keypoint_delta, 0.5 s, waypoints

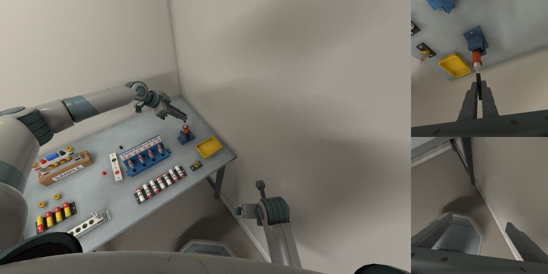R 197 788 184, 1 98 21, 100 0 -3, 128. L -105 639 589, 61 77 19, -29 0 96, 10. Base. Camera 826, 0 81 59, 100 0 0

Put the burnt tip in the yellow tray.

R500500500 L586451495425548438401548455 B500500500
